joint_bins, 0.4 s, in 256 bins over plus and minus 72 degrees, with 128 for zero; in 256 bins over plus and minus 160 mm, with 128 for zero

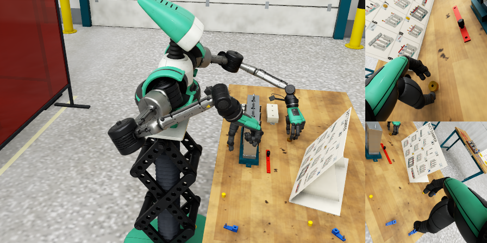R joints 111 110 -80 116 113 -86 -24, 310 -429 351, -2 -1 -100, 82 57 -2, 68, tips 15 5 124, 24 88 125, 6 88 125, -9 40 66, -21 39 59. L joints 71 44 -87 67 115 -52 -63, 554 202 37, -1 0 -100, -34 94 0, 38, tips 15 -21 124, 24 -73 125, 6 -73 125, -10 -40 66, -21 -39 59. Torso joints 346. Base. Camera 289 -1487 1012, -14 86 -49, 99 16 0

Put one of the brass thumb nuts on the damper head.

128 128 128 128 128 128 128 180 128 128 128 128 128 128 128 128 128 128 128 128 128 128 128 127 128 128 128 128 129 128 100 128 128 128 128 128 128 128 128 128 128 128 128 128 128 128 128 128 128 128
